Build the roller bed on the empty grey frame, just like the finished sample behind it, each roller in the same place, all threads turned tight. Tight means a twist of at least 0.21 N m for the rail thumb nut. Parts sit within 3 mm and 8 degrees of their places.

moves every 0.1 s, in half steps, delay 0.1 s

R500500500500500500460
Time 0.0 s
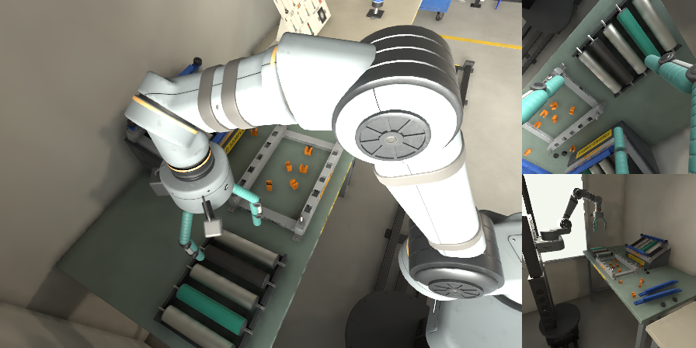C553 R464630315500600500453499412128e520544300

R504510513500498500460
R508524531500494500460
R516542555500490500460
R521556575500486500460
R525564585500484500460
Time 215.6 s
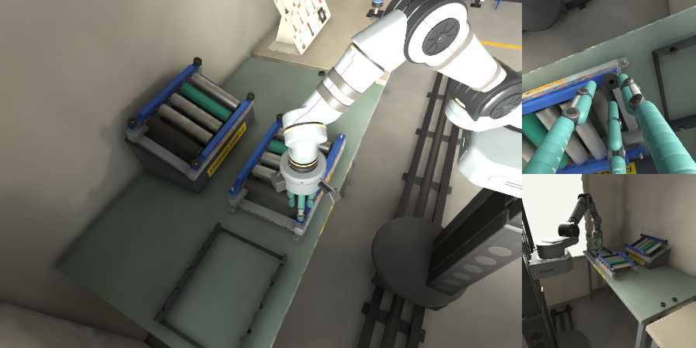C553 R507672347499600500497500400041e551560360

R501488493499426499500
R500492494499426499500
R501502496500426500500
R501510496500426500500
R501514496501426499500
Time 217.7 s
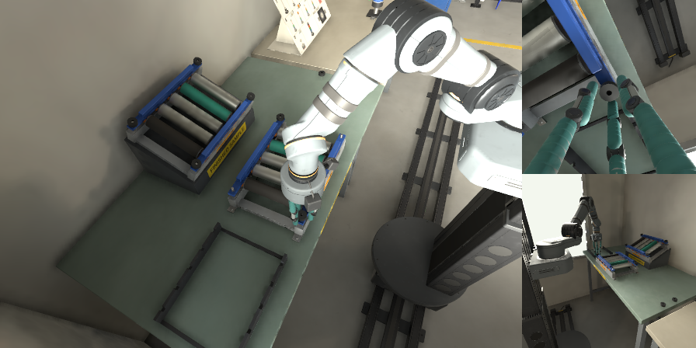C553 R507679345500600500597500476036e548565361

hold
R499500499500500500485
hold
hold
hold
hold
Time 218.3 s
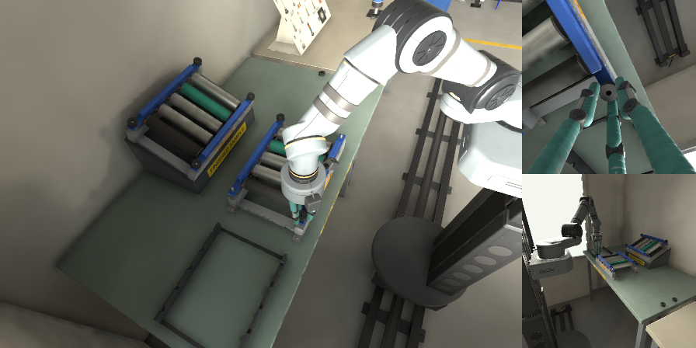C553 R507679345500600500597500476028e548565361

hold
R499502501500500500492
hold
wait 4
R499504501500544500500
R499504501500588500500
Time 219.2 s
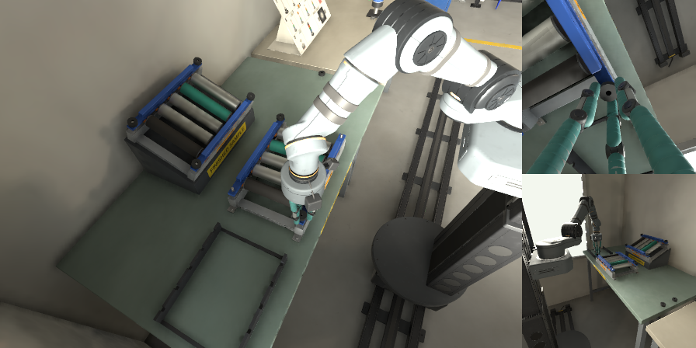C553 R507679345500600500597500476027e548565361

R500504500500602500500
R500504500499604501500
R500504500499602501500
R500504500500602500500
R500504500500604500500
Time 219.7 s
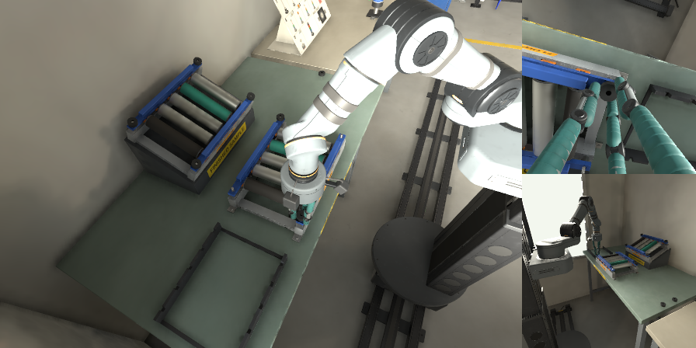C553 R507679345500600500542500409027e548565360

R500504500500604500500
R500504500500604500500
R500504500500602500500
R500504500500604500500
R500504500501606501500
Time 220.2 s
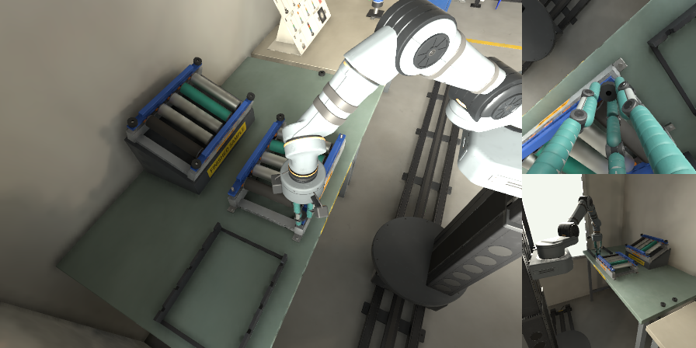C553 R507679345500600500449500414027e548564358

R500504500501604501500
R500504500500602500500
R500504500500602500500
R500504497500604500500
R500504497500606500500
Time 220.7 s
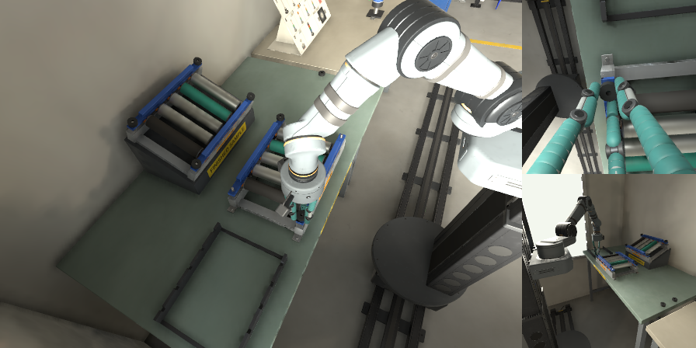C553 R507679345500600500400500494027e548564356

R499504499500604500500e507508484
R499504499500602500500
R499504499501596501500
R499504499500560500500
R499504499500522500500
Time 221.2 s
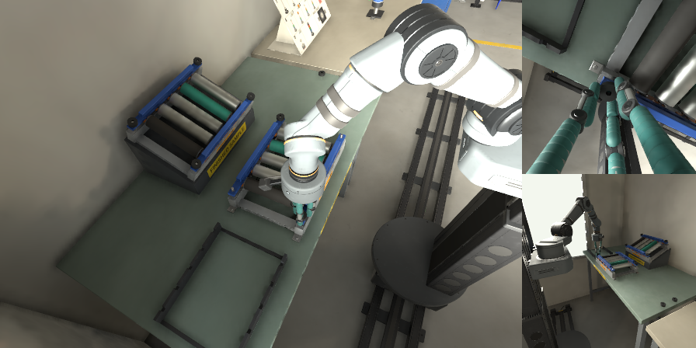C553 R507679345500600500437500578027e550565354

hold
hold
R499502499500498500510
R499500499500490500507
R499500499500452500500
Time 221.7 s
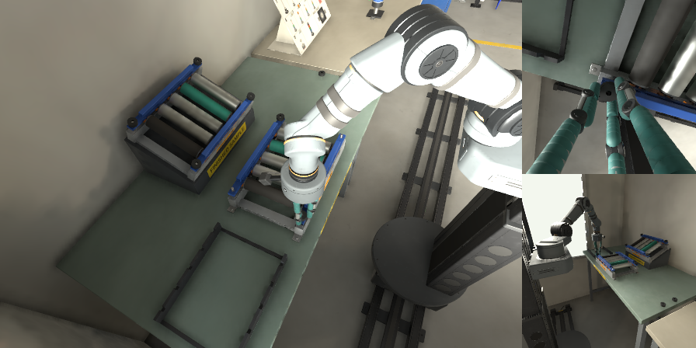C553 R507679345500600499445500583028e550566353

R501500499500414500500
R500500500500398500500
R500500500500394500500
R500500500500394500500
R500500500500396500500
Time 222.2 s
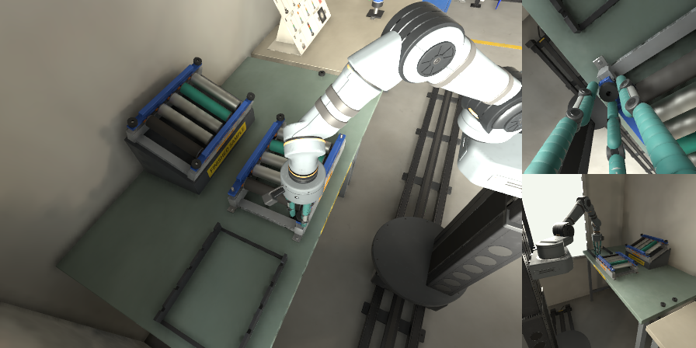C553 R507679345500600500403500524034e549565355

R500500500500394500500
R500500500500394500500
R500500500499396499500
R500500500499394499500
R500500500500394500500
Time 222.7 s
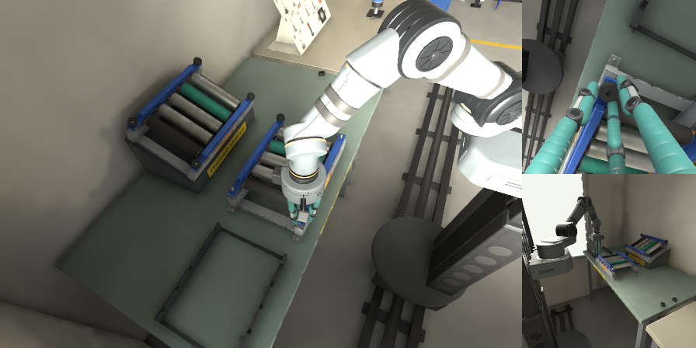C553 R507679345500600500428500431034e548564357

R500500500500394500500
R500500500500396500500
R500500500499396499500
R500500500500394497500
R500500500500394500500
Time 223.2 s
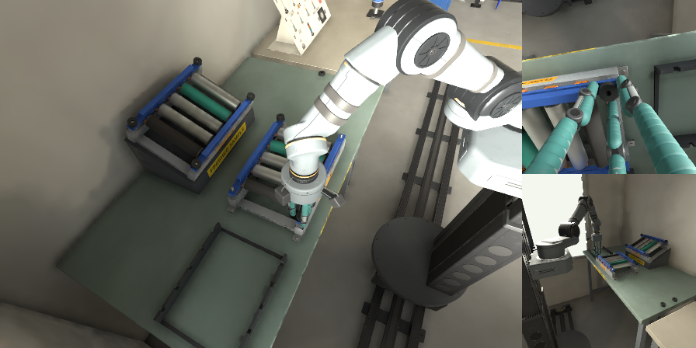C553 R507679345500600500519500402034e548564359

R500500500500394500500
R500500500500394500500
R500500500500396500500
R500500500499396499500
R500500500500394497500
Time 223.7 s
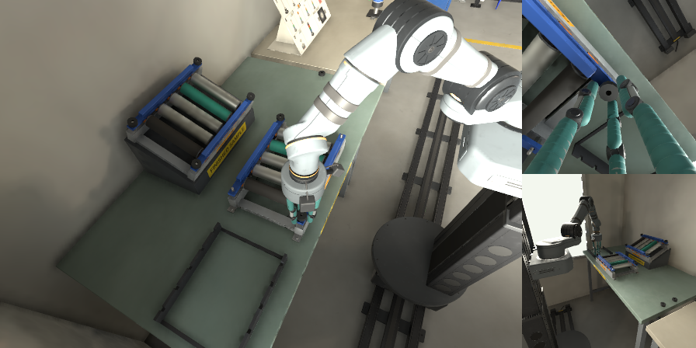C553 R507679345499600500593501464034e548565361

R501500501500394500500
R500500500500396500500
R500500500500396500500
R500500500500396500500
R499500501500402500486
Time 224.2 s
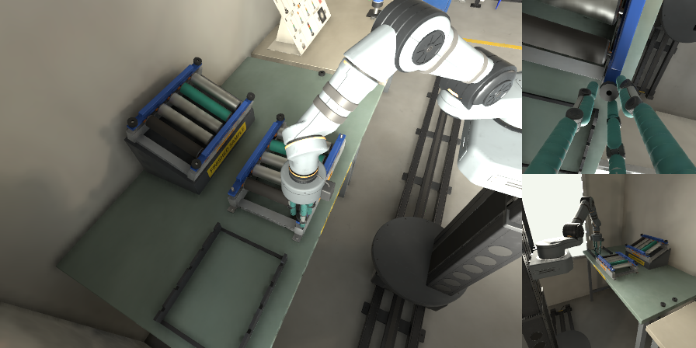C553 R507679345500600500581500559034e548566363

R500500500500440500500
R500500500500490500500
R500500500500546500500
R500500500500590500500
R500500500500608500492
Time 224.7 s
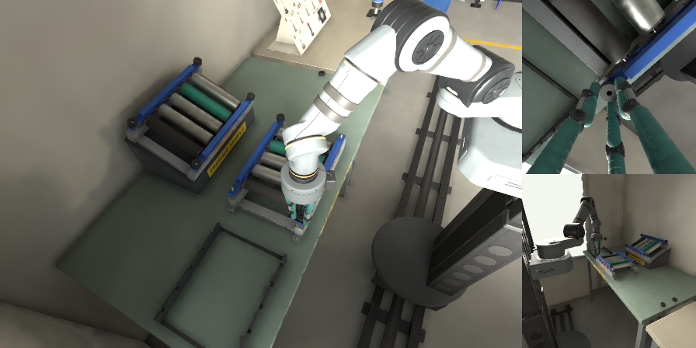C553 R507679345500600500559500581028e548566363

R500500500500610500500
R500500500500608500500
R500500500500610500500
R500500500500610500500
R500500500500610500500
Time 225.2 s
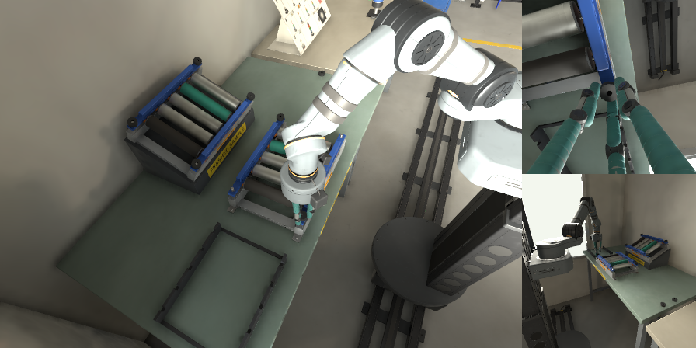C553 R507679345500600500600500491027e548565362

R500500500500610500500
R499500499500608500500e502494484
R499500499501610501500
R499500499501610501500
R499500499500608500500
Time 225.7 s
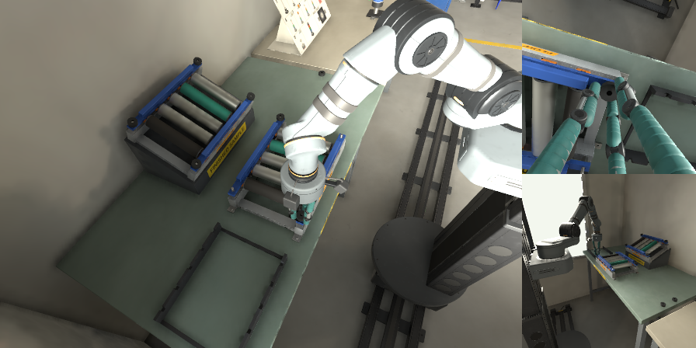C553 R507679345500600500542500409027e548565359

R499500499500608500500
R499500499501610501500
R499500499501610501500
R499500499500610503500
R499500499500610503500
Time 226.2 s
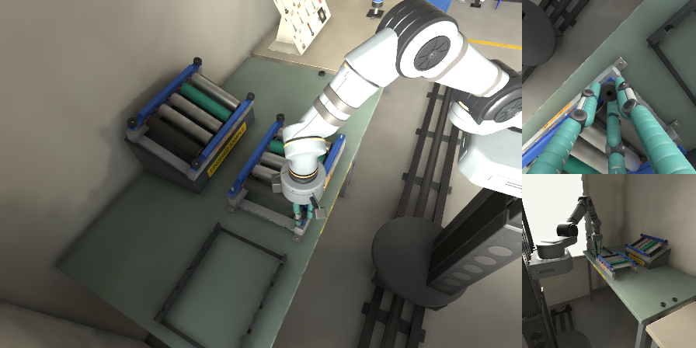C553 R507679345500600500443500418027e548565357

R499500499500610500500
R499500499500610500500
R499500499501610501500
R497500500501610501500
R497500500501610501500
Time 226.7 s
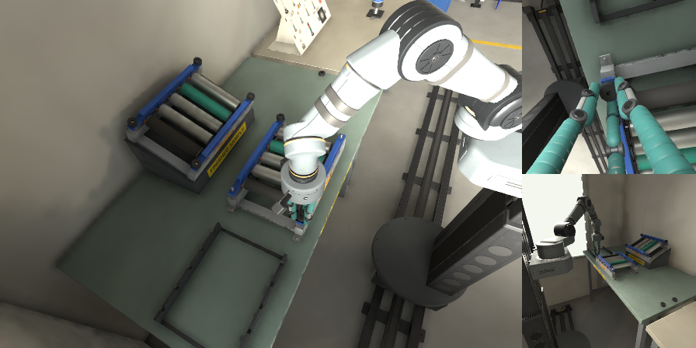C553 R507679345500600500400500508027e549565355

R499500501501610501500
R499500501501610501500
R500500500500602500500
R500500500500562500500
R500500500501522499500
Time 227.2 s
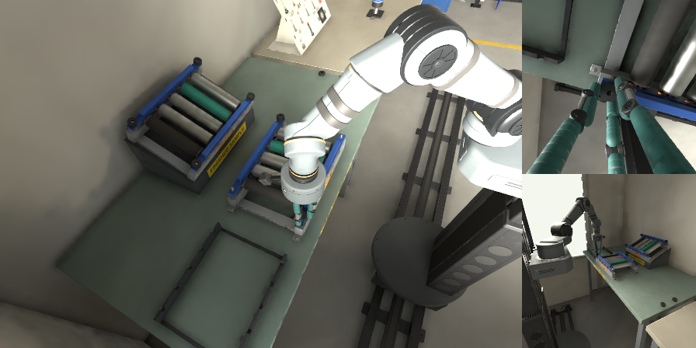C553 R507679345500600499454501589027e550566353

hold
hold
R500500500500498500510
R500500500500490500507
R500500500500450500500
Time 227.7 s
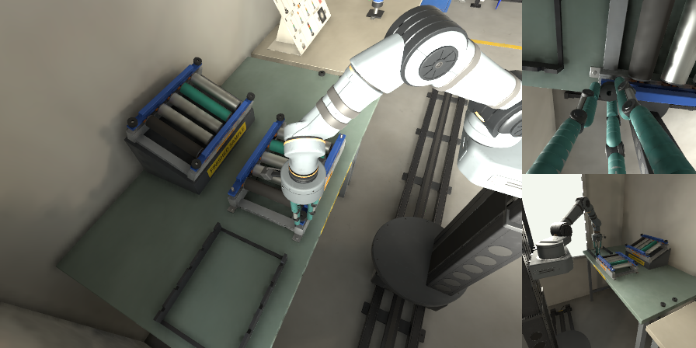C553 R507679345500600499462501593029e550566353

R500500500500410500500
R499500501500394500500
R500500500500390500500
R501502501500392500500
R501502501500392500500
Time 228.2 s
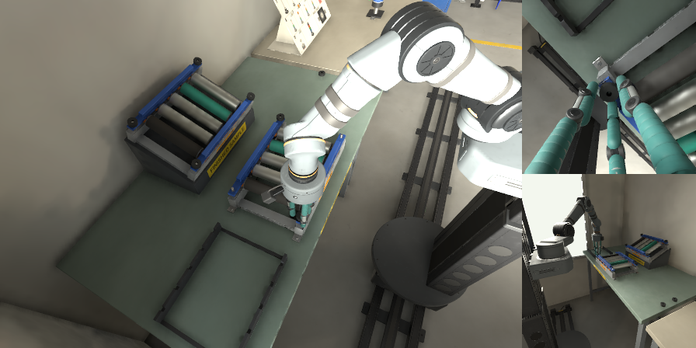C553 R507679345500600500405500531034e549565355

R500500500500390500500
R500500500500390500500
R500500500500390500500
R500500500500390500500
R500500500499392499500
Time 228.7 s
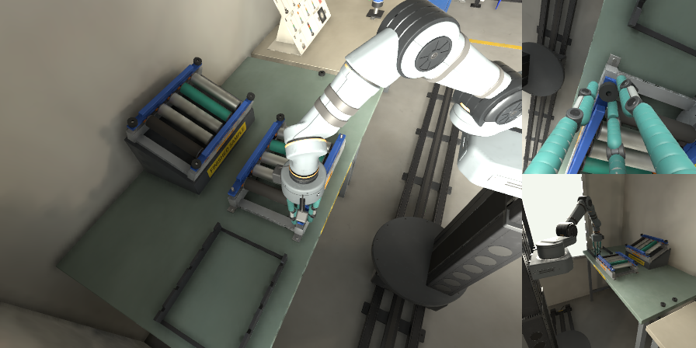C553 R507679345499600500426500433034e548564357

R500500500500392497500
R500500500500392500500
R500500500500390500500
R500498500500390500500
R500500500499390499500
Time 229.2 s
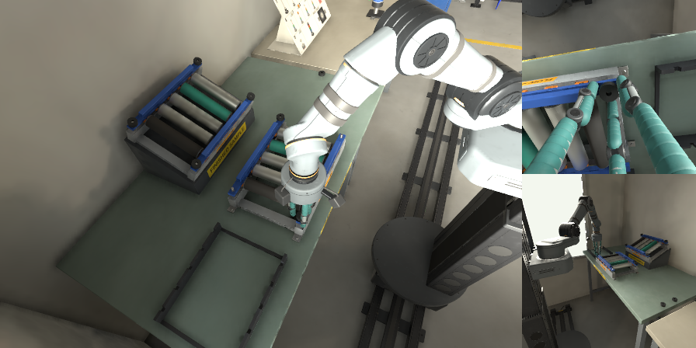C553 R507679345500600500520500402034e548564359

R500500500499392499500
R500500500500390500500
R500500500500390500500
R500500500500392500500
R500500500500390500500
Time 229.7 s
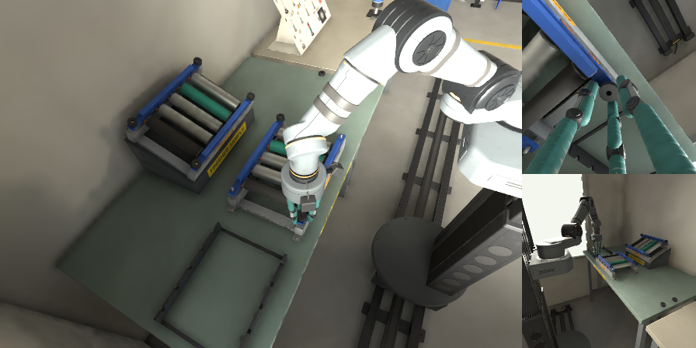C553 R507679345500600500595500467034e548565361

R500500500501390499500
R500500500501390499500
R500500500500390500500
R500500500499390499500
R500500500499398499486
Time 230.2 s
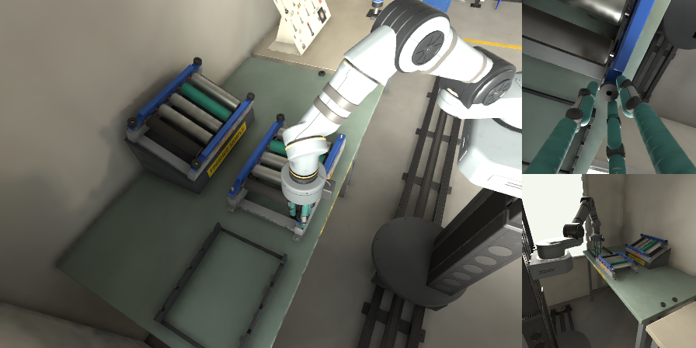C553 R507679345500600500576500566034e548566363

R500500500500440500500
R500500500500488500500
R500500500500546500500
R500500500500590500500
R500500500500606500491
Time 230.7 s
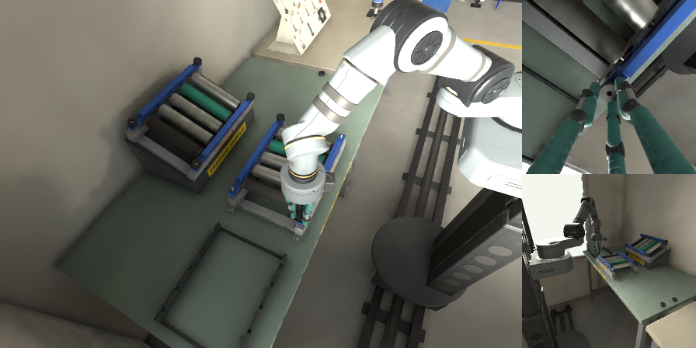C553 R507679345500600500567500575027e548566363

R501500499500610500500
R501500499500610500500
R501500499500610500500
R500500500500610500500e499494487
R499500499500610500500
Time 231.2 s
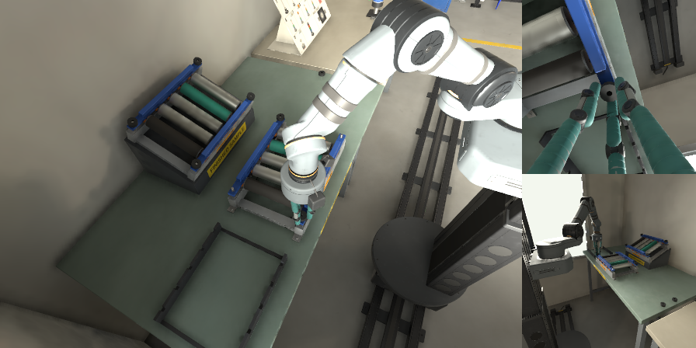C553 R507679345500600500598500481027e548566362

R500500497501610501500
R499500499500610500500
R499500499500610500500
R499500499501610501500
R499500499500610500500
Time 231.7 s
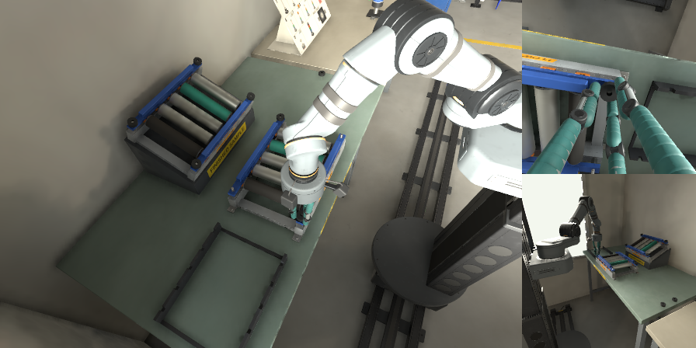C553 R507679345500600500532500405027e548565359

R499500499500608500500
R499500499501610501500
R499500499500610500500
R497500500500610500500
R497500500501610501500
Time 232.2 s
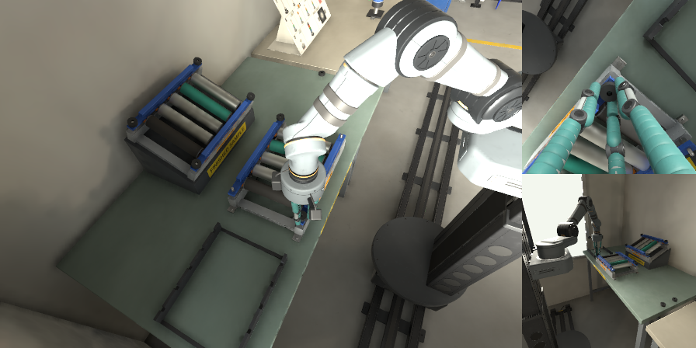C553 R507679345500600500434500425027e548565357

R497500500501608501500
R497500500500610500500
R499500501501610501500
R499500501501610501500
R499500501500608500500
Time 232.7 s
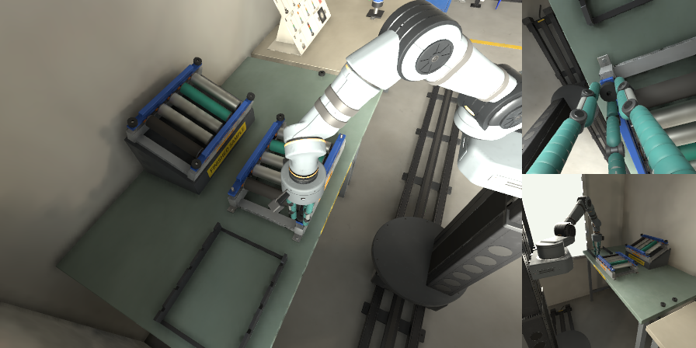C553 R507679345500600500402500519027e549565355

R499500501500608500500
R500500500501610501500
R500500500500604500500
R500500500500562500500
R500500500500520500500
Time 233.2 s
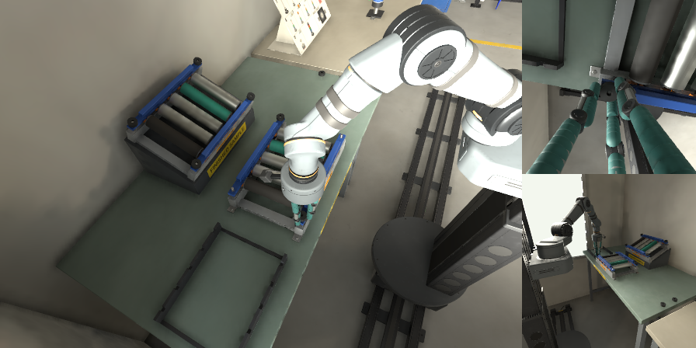C553 R507679345500600500460500592027e550566354

hold
hold
R500500500500498500510
R500500500500488500507
R500500500500450500500
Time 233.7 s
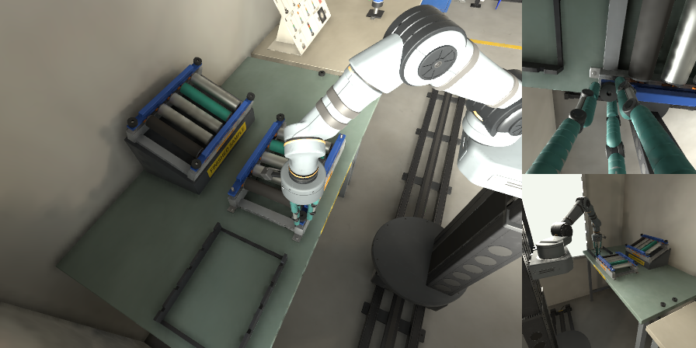C553 R507679345500600500462500593031e550566353

R500500500500412500500
R501500501500394500500
R501502501500390500500
R500500500500392500500
R499500499500392500500
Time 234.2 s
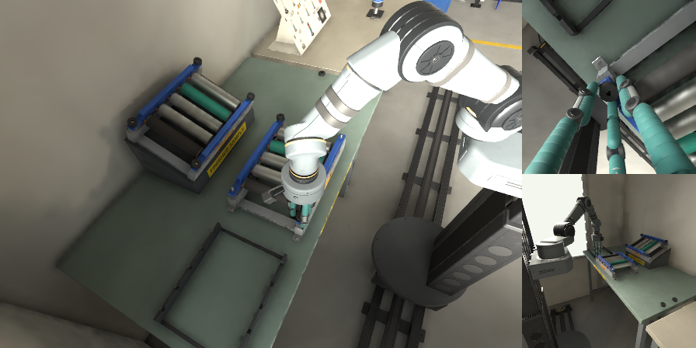C553 R507680345500600500405500531034e549565355

R500500500500390500500
R501500501501390499500
R500500500500390497500
R500500500499390499500
R500500500499392499500
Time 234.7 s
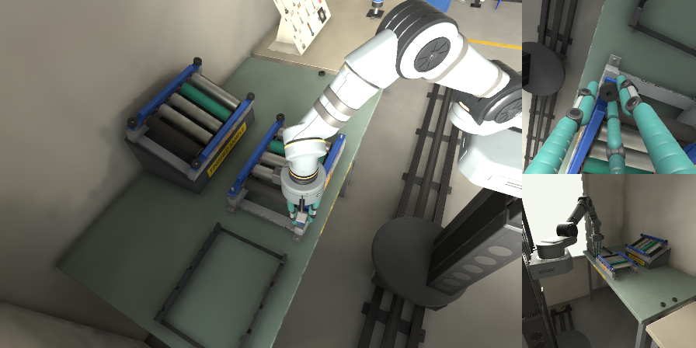C553 R507679345500600500425500434034e548565357

R500500500500390500500
R500500500500390500500
R500500500499390499500
R500500500499392499500
R499500501500390500500
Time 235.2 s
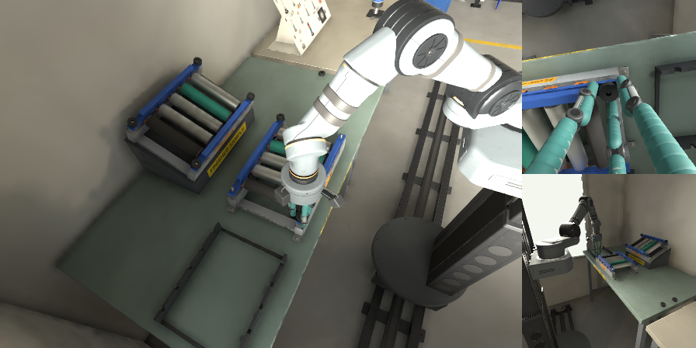C553 R507679345500600500519500402034e548565359

R500500500500390500500
R500500500499392499500
R500500500499390499500
R500500500500390500500
R500500500500390500500
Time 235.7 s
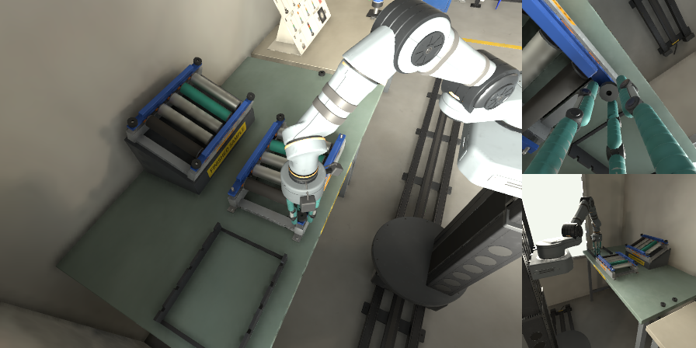C553 R507679345500600500595500468034e547565361

R500500500500390500500
R500500500500390500500
R500500500500392500500
R500500500500390500500
R500500500500398500486
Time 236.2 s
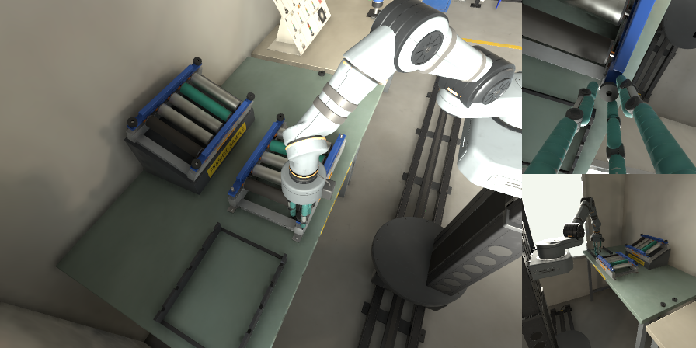C553 R507679345500600500576500566034e548566363

R500500500500440500500
R500500500500488500500
R500500500500546500500
R500500500500590500500
R500500500500608500491e496494487
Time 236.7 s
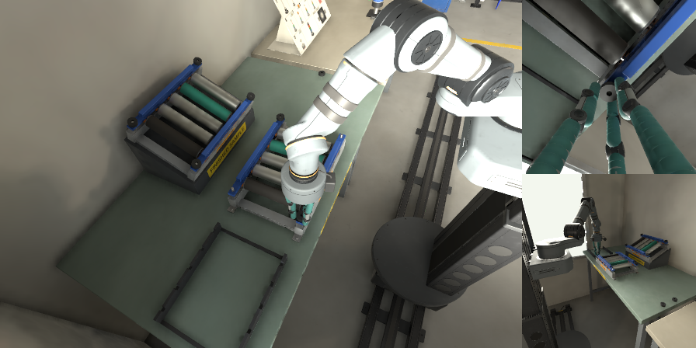C553 R507679345499600500566501575027e548567364

R500500500500610500500
R500500497500610500500
R499500499500610500500
R499500499500610500500
R499500499500610500500
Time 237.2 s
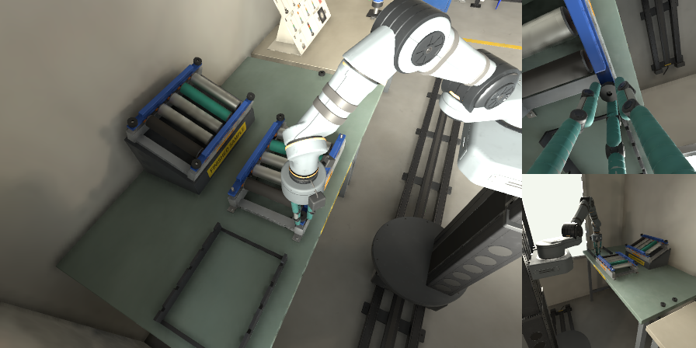C553 R507680345500600500598500480027e547565361

R499500499500608500500
R499500499500608500500
R499500499500610500500
R499500499500610500500
R499500499500608500500
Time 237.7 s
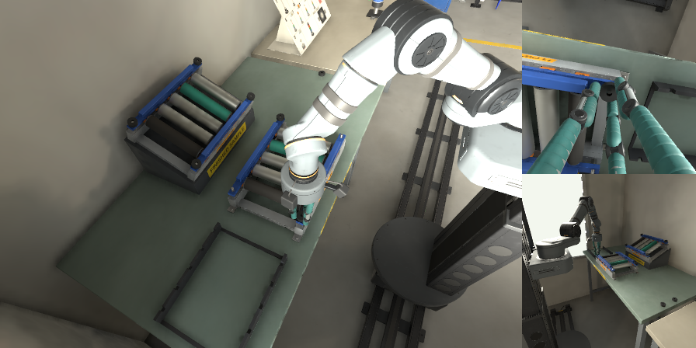C553 R507680345500600500533500406027e547565360

R499500499500610500500
R499500499501610501500
R497500500501610501500
R497500500500610500500
R497500500501608501500
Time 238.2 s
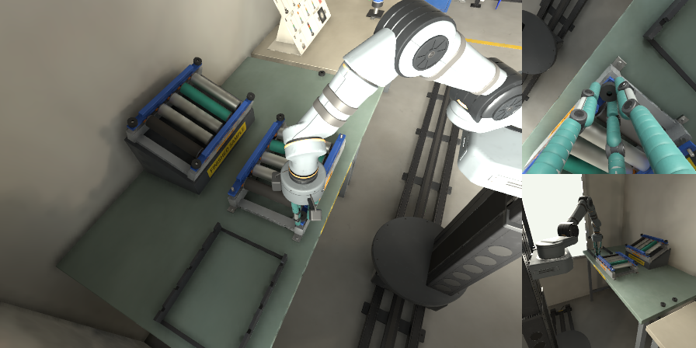C553 R507680345500600500435500424027e548565358

R497500500501608501500
R499500501501608501500
R499500501501610501500
R499500501501610501500
R500502500501608501500
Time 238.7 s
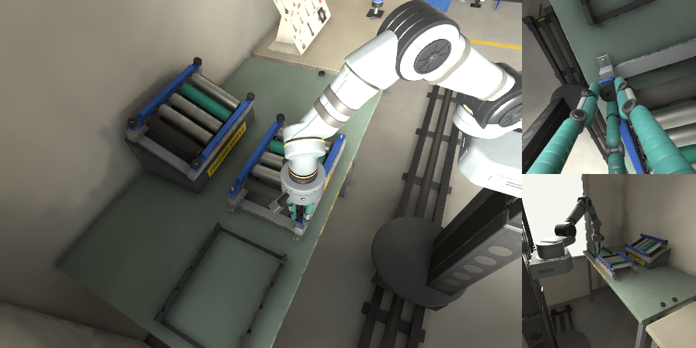C553 R507680345500600499402500518027e548565356

R500502500501610501500
R500502500500610500500
R500502500500602500500
R500502500500564500500
hold
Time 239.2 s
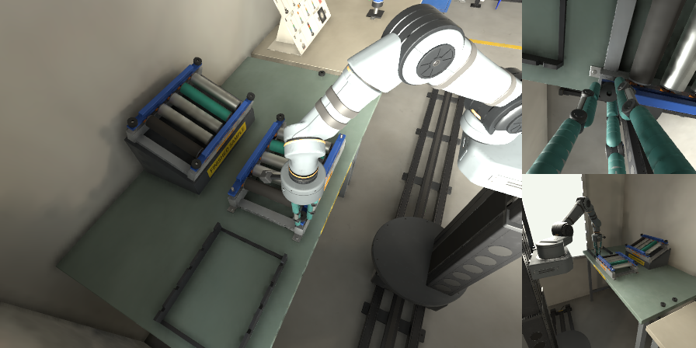C553 R507680345500600499459500591027e549566354

hold
hold
R500500500500498500510
R500500500500488500507
R500500500500450500500
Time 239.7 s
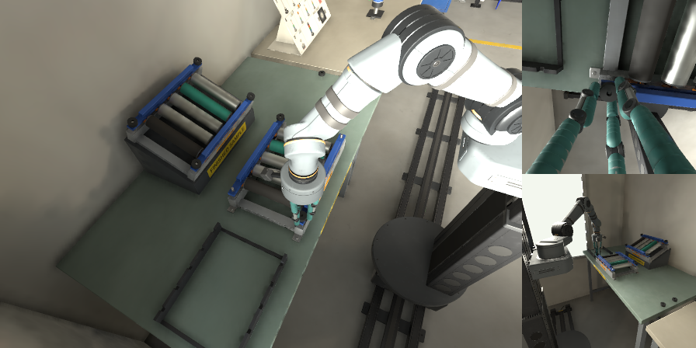C553 R507680345500600500461500592031e550566354

R500500500500410500500
R500500500500394500500
R500500500500390500500
R500500500500390500500
R500500500500390500500
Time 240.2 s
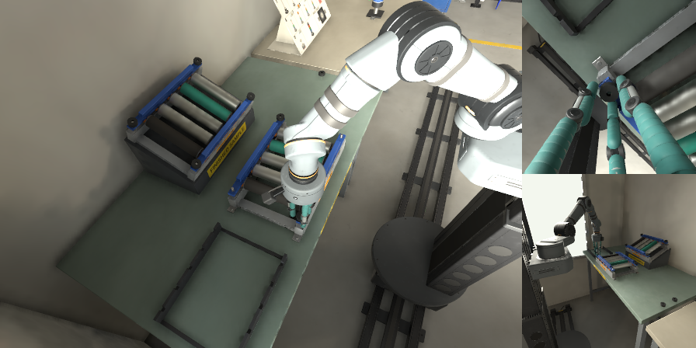C553 R507680345500600500405500530034e549565355

R500500500500390500500
R500500500500392500500
R501500501499392499500
R501500501499390499500
R500500500500390500500
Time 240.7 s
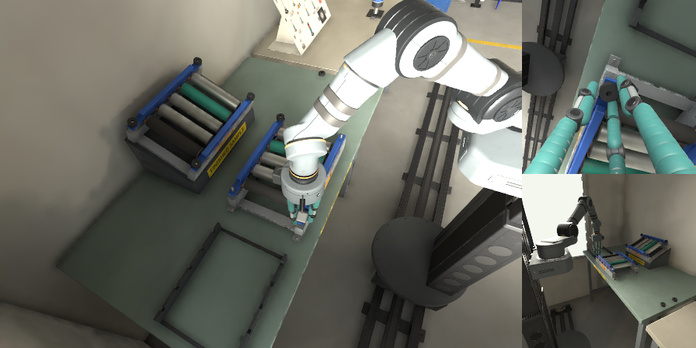C553 R507680345500600500426500433034e548565357

R500500500500392500500
R500500500500392500500
R500502500500390500500
R500502500501390499500
R500500500501392499500
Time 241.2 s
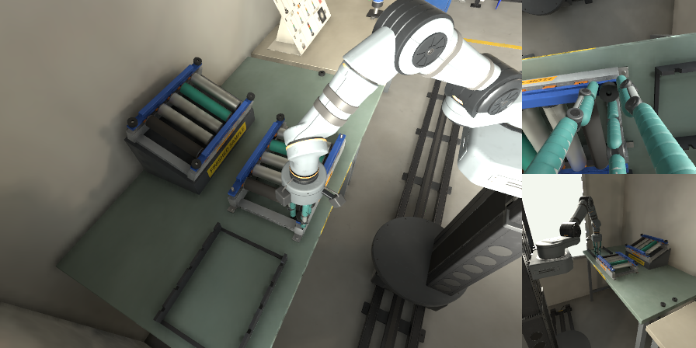C553 R507680345499600500521500402034e548565359

R500500500499392499500
R500500500499390499500
R499500501500390500500
R499500499500390500500
R500500500500390500500
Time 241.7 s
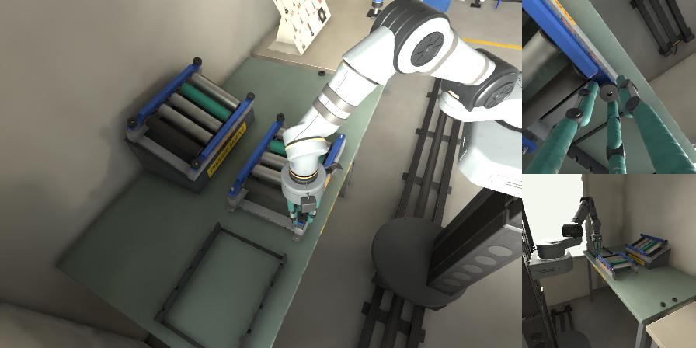C553 R507680345500600500595500469034e547566361

R500500500500392500500
R500498500500392500500
R500500500501392499500
R500500500501390499500
R500500500500398500486
